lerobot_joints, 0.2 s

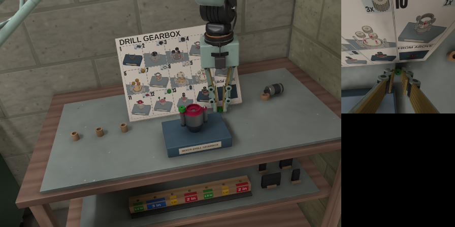R joints 42 59 82 0 39 -29, 708 -607 45, 0 0 -100, -22 -98 0, 20. Torso joints 164. Camera -162 -364 637, 82 -6 -56, -15 -98 -11
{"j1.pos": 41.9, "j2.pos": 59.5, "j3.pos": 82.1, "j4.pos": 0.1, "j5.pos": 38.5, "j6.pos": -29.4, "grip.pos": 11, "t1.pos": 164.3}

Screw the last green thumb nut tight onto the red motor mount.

{"j1.pos": 41.9, "j2.pos": 58.3, "j3.pos": 82.2, "j4.pos": 0.1, "j5.pos": 39.6, "j6.pos": -30.4, "grip.pos": 7, "t1.pos": 164.3}
